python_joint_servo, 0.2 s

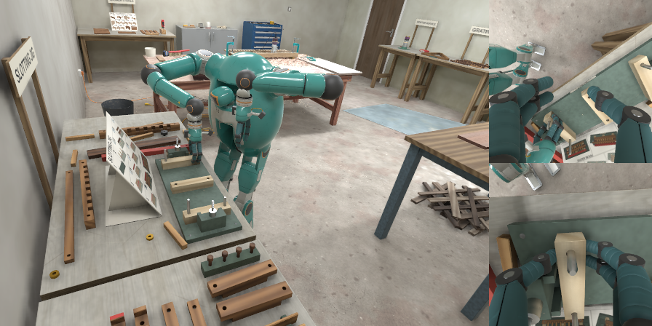R joints 91 29 -85 102 81 -77 32, 384 22 50, 5 1 -100, 50 87 3, 31, tips 0 -24 145, 12 24 146, -12 24 146. L joints 90 83 -69 123 -76 89 80, 368 260 213, 0 0 -100, 94 34 0, 46, tips 0 32 146, 12 -31 146, -12 -31 147. Torso joints 483. Base. Camera 1232 835 721, -73 -46 -51, -57 82 8
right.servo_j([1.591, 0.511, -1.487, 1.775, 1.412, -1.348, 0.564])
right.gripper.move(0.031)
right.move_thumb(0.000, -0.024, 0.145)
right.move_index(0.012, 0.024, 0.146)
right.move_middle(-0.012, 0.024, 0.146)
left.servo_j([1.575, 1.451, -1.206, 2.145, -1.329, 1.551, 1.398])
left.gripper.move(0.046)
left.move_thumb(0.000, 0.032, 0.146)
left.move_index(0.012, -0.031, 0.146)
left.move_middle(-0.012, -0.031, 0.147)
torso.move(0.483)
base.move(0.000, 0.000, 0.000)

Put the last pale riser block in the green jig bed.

right.servo_j([1.589, 0.509, -1.490, 1.774, 1.406, -1.346, 0.566])
right.gripper.move(0.016)
right.move_thumb(0.000, 0.007, 0.131)
right.move_index(0.012, -0.003, 0.136)
right.move_middle(-0.012, -0.004, 0.135)
left.move_middle(-0.012, -0.032, 0.147)
